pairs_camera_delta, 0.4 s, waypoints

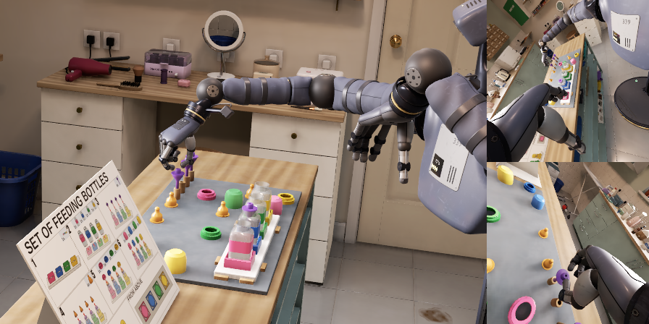R -172 21 2101, -7 94 32, -78 15 -61, 9, tips 17 29 106, 18 64 108, 7 44 75, -10 40 66, -21 39 60. L 253 7 1438, -8 95 32, 36 32 -88, 96, tips 15 12 123, 21 -106 124, 4 -106 125, -13 -107 122, -28 -104 102. Camera 784, 7 -95 -32

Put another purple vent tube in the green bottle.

R: position x=-1 y=+11 z=+4 rotation rx=+0.0 ry=+0.0 rz=+0.1 grip=-6 thumb thumb_x=+0 thumb_y=+3 thumb_z=+0 index index_x=+1 index_y=-7 index_z=+0 middle middle_x=+0 middle_y=+0 middle_z=-1 ring ring_x=+0 ring_y=+1 ring_z=+0 little little_x=+0 little_y=+0 little_z=+0 | L: position x=+0 y=+0 z=+0
